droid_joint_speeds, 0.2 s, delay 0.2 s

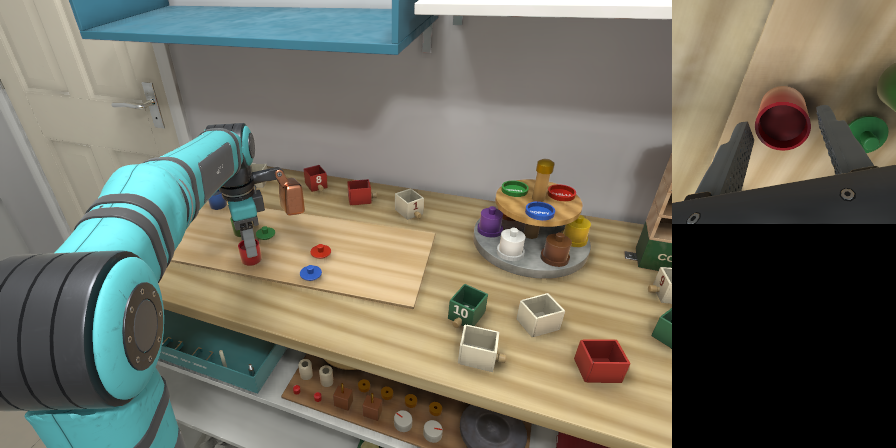R joints -4 -2 107 0 75 70, 629 39 54, 0 0 -100, 91 40 0, 56. Camera -154 -244 641, 82 10 -57, 8 -100 -6

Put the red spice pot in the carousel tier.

[-0.01, 0.00, 0.01, 0.00, -0.01, 0.01, 0.49]
